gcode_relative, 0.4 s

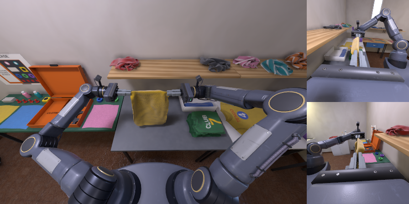R 473 -86 381, -1 100 -5, 100 1 0, 4. L 474 137 383, 0 -100 -4, -100 0 0, 4. Base. Head 0 48. Camera 52 1 775, 67 0 -74, 0 -100 0

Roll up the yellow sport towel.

T1 G91 G1 X0.0 Y0.0 Z0.0 A0.0 B0.0 C0.0 S0.0
T2 G91 G1 X0.0 Y0.0 Z0.0 A0.0 B0.0 C0.0 S0.0
